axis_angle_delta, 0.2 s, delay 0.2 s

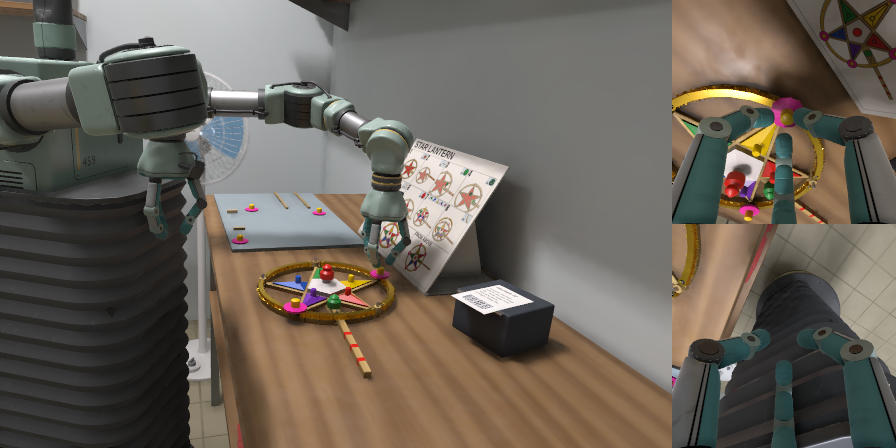R 268 -61 148, 0 0 -100, -89 -46 0, 31, tips 0 -24 147, 20 12 146, -21 12 146. L 614 168 56, 1 0 -100, 96 29 1, 22, tips 0 19 146, 16 -10 146, -16 -9 146. Base. Camera 698 -838 418, -17 94 -28, 98 19 6

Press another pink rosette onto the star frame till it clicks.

right position: 0.0 0.0 0.0; rotation: 0.83 -0.47 0.29 0.1; index: 0.0 0.0 0.0; middle: 0.0 0.0 0.0
left position: -6.5 6.2 2.9; rotation: -0.02 0.24 0.97 0.5; gripper: 2.6; thumb: 0.0 0.2 0.1; index: 0.1 -0.1 0.1; middle: -0.2 -0.2 0.1
base: 0.0 0.0 0.0
